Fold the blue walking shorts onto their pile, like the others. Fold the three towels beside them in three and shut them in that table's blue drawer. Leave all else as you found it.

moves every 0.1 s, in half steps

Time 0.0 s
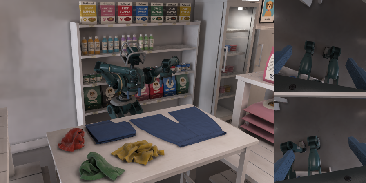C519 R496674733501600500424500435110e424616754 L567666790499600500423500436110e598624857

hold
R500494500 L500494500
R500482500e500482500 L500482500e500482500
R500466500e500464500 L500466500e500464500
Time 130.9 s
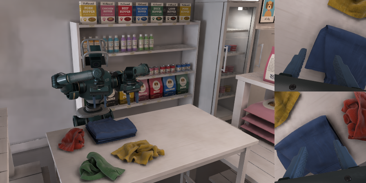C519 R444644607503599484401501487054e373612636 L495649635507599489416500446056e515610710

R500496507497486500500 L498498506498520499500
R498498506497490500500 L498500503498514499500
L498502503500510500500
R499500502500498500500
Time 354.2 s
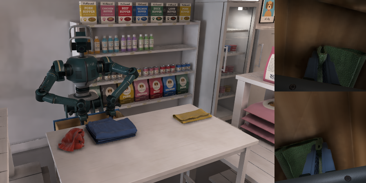C519 R394726691496600508455491589008e323653685 L448727718495600508545509411010e494629757

hold
R498500499 L497500500
hold
R497500500 L497500500
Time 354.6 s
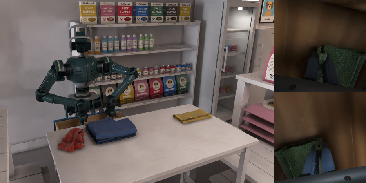C519 R394726691496600508455491589008e323653685 L447727718495600508545509411010e494629757

hold
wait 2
R499502502500500500512 L499502502501500498510
R498504503502500501518 L498504503503500500515
R497506505503500502500 L498504506
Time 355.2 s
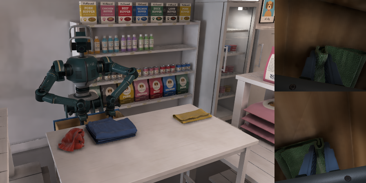C519 R393727691496600508455491589020e323654685 L447727718496600508545509411022e493629756

R497506508503500502511 L497504508503500502510
R496504509504500501500 L496504509503500502500
R496502509504500501508 L494504508503500502508
R496500509503500502500 L494502508503500502500
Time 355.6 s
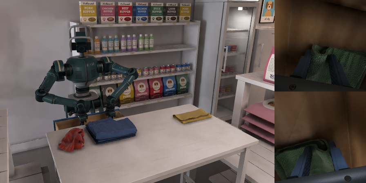C519 R393728693495599511455488589039e322654685 L446728720495599511545512411040e493630756

R496500509503500502508 L496500509503500502507
R496498509503500502500 L495498511503500502500
R494498508503500502503 L496498509503500502504
R495498507 L497498508
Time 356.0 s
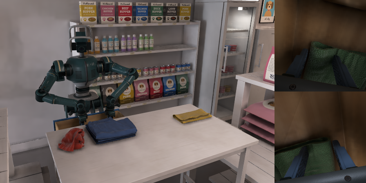C519 R392727695493599513456485588050e323654685 L445727722493599513544515412051e494631757

R497498505 L498498506503500500500
hold
hold
R500500500
hold
